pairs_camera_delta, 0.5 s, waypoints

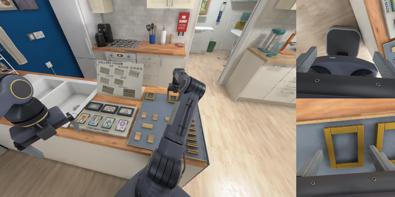R 217 -14 909, 0 74 67, 98 14 -15, 89. L -309 148 378, 0 74 67, 64 -51 57, 110. Base. Head -50 42. Camera 645, 0 -74 -67

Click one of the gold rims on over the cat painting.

R: position x=+0 y=+15 z=+13 rotation rx=-0.1 ry=+0.0 rz=+0.0 grip=-27 | L: position x=+0 y=+0 z=+0 rotation rx=+0.1 ry=+0.0 rz=+0.0 | base forward=+0 left=+0 turn_left=+0.0 | head pan=+0.1 tilt=+0.0
